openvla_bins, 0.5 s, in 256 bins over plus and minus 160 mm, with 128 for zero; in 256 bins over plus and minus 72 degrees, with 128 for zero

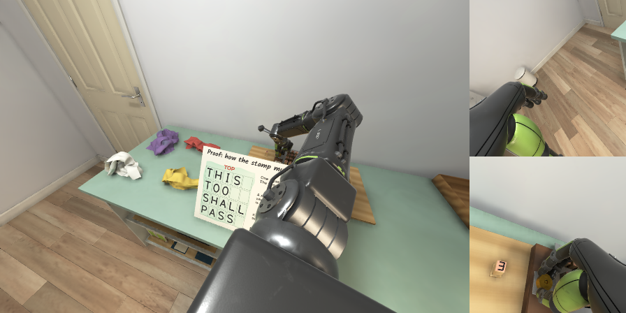R 251 -15 887, 0 76 64, 66 -48 57, 16, tips 14 31 124, 25 60 126, 6 64 123, -10 41 58, -21 41 52. L -570 228 104, 0 76 65, 87 32 -38, 96, tips 15 12 123, 21 -106 124, 4 -106 125, -13 -107 122, -28 -104 102. Base. Head -60 40. Camera 616, 0 -76 -65

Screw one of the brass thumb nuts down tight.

128 128 127 128 178 170 2 128 128 128 128 128 128 128 128 128 127 129 128 128 128 128 128 128 128 128 128 128 255 128 128 128 128 128 128 128 128 128 128 128 128 128 128 128 128 128 128 128 128
